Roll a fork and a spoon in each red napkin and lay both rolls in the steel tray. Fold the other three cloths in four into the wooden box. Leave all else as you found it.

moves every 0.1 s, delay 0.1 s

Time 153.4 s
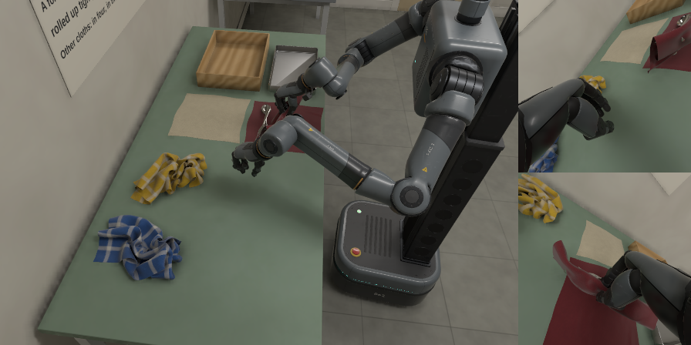C547 R522712518499600500412500548001t516533624i524550625m506550625r487549621e594687579 L493715454500600500581500442018t517471624i525436625m506436625r487460566e592684403

hold
hold
hold
R501499507500499500500 L501500503500499500500
R502499516500498500500 L501500507500498500500
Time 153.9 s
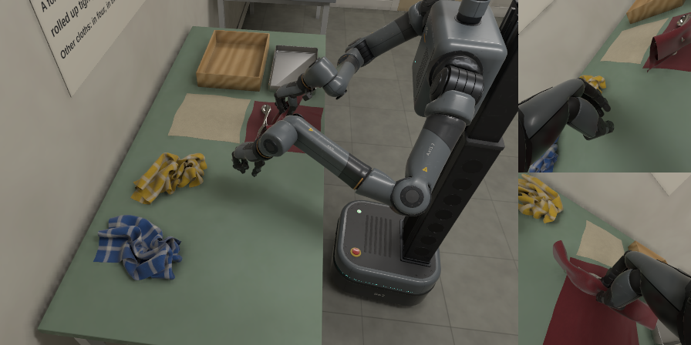C547 R522712518499600500412500548001t516533624i524550625m506550625r487549621e594687579 L493715454500600500581500442018t517471624i525436625m506436625r487460566e592684403

R503499526500496500500 L502499512500497500500
R503499533500495500500 L502499514500496500500
R503499536500495500500 L502499515500496500500
R504499535500495500500e518496530 L502500516500496500500
R503499535500495500500e518494530 L502500516500495500500
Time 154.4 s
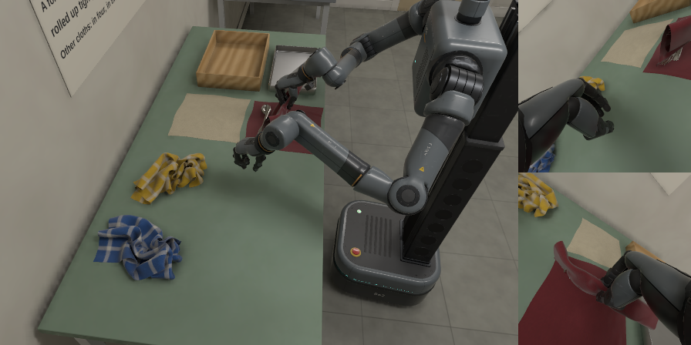C547 R524711535499600500409499541001t516533624i524550625m506550625r487549621e603687594 L494715461500600500585500447018t517471624i525436625m506436625r487460566e591687406

R503499535500495499500 L503500515500495500500
R503499535500494499500 L503500514500496500500
R504499534500494500500 L502500515500496501500
R504499535500495500500 L502500515500495501500
R503499535500495500500 L502500515500495500500
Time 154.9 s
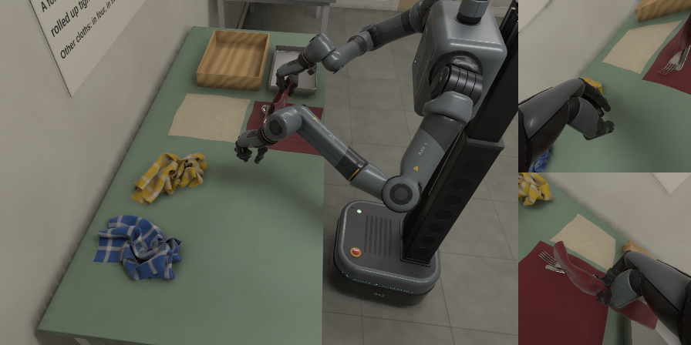C547 R526711553500600500405500531001t516533624i524550625m506550625r487549621e615684608 L495716469500600500589500455018t517471624i525436625m506436625r487460566e589690410

R503499536500495500500e522488523 L502500515500496500500
R504499536500495500500e522486522 L502500516500496500500
R504499535500495500500e522487519 L502500516500496500500
R503499535500495500500e521487516 L503500515500496500500
R503499534500495500500e521487515 L503500514500496500500
